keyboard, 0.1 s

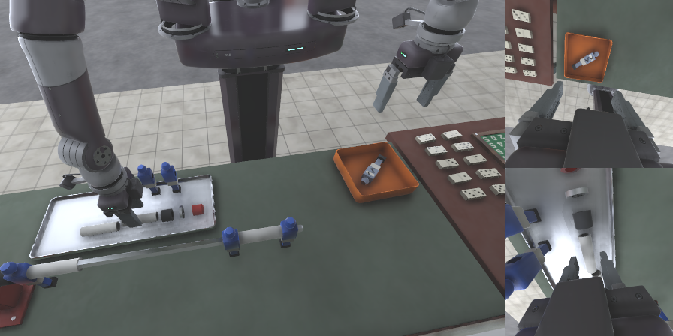R -298 540 294, -1 100 -1, 18 -1 -98, 42. L 320 336 451, 0 100 0, -99 0 -16, 94. Base. Camera 1390, -1 78 63, 100 2 0

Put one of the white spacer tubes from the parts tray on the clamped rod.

R> f8 x6
